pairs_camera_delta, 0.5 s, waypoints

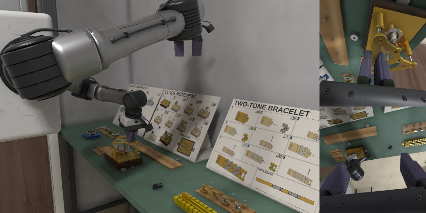R 108 -207 1000, 2 98 17, 54 14 -83, 94. L -123 132 1110, -14 91 39, -83 11 -55, 9. Base. Camera 424, -2 -98 -17

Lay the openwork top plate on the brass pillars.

R: position x=+0 y=+0 z=+0 | L: position x=+1 y=+19 z=+3 rotation rx=+0.0 ry=-0.1 rz=+0.1 grip=-9 | base forward=+0 left=+0 turn_left=+0.0
